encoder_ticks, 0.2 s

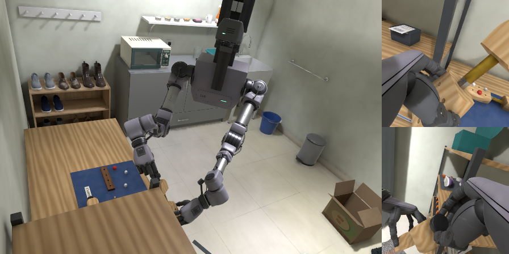R joints 42 3 90 40 -83 -6, 672 -147 412, 11 48 -87, 87 37 31, 25, tips 13 21 124, 22 63 125, 5 59 125, -12 41 59, -27 38 55. L joints 51 -12 39 44 -57 -3, 693 -48 253, -19 -74 -65, -97 25 -1, 72, tips 12 -6 124, 25 -92 128, 5 -93 126, -15 -92 122, -31 -61 109. Torso joints 626. Base. Camera 1465 23 1200, -84 -7 -54, -20 96 18
2521,2080,3070,2507,1106,1978,25,13,21,124,22,63,125,5,59,125,-12,41,59,-27,38,55,2631,1906,2493,2547,1396,2011,72,12,-6,124,25,-92,128,5,-93,126,-15,-92,122,-31,-61,109,626,0,0,2048

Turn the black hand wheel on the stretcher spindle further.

2517,1997,3096,2251,1068,2233,10,17,42,119,21,51,121,5,50,121,-11,41,57,-27,38,54,2632,1906,2492,2544,1397,2014,57,18,-41,118,24,-80,130,5,-81,125,-15,-88,122,-31,-60,110,626,0,0,2048
